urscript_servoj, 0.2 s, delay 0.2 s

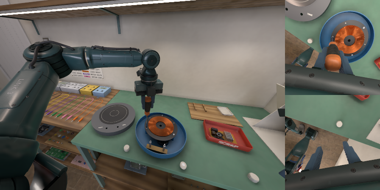R joints 94 72 -79 120 -81 103 10, 367 -310 174, -1 -1 -100, 64 -77 0, 54. L joints 117 34 -105 97 112 -88 94, 455 136 210, 0 1 -100, 55 -83 -1, 29. Torso joints 329. Base. Camera 113 32 480, 80 30 -51, 35 -94 0
servoj([1.6472, 1.2577, -1.3835, 2.1006, -1.4139, 1.7940, 0.1728]) # right
rq_move(130) # right
servoj([2.0455, 0.5903, -1.8388, 1.7016, 1.9575, -1.5389, 1.6351]) # left
rq_move(188) # left
set_torso([0.329])
set_base([0.000, 0.000, 0.0000])

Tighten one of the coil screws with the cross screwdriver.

servoj([1.6461, 1.2567, -1.3844, 2.0993, -1.4151, 1.7931, 0.1724]) # right
servoj([1.9622, 0.6139, -1.7419, 1.7098, 1.8913, -1.5926, 0.6802]) # left
rq_move(255) # left
set_base([0.000, 0.000, -0.0001])
